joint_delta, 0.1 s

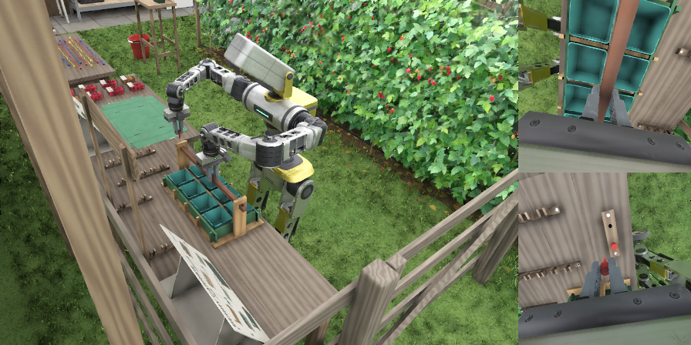R joints 109 97 -110 127 -92 91 -57, 295 -392 154, 0 -1 -100, -100 4 0, 14. L joints 103 18 -102 106 100 -79 -6, 371 15 170, 0 1 -100, 100 -4 0, 17. Torso joints 466. Base. Camera 993 1015 1105, -52 -60 -61, -78 63 4

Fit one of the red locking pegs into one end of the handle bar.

R520418540498561533576486 L500501500500500500500483
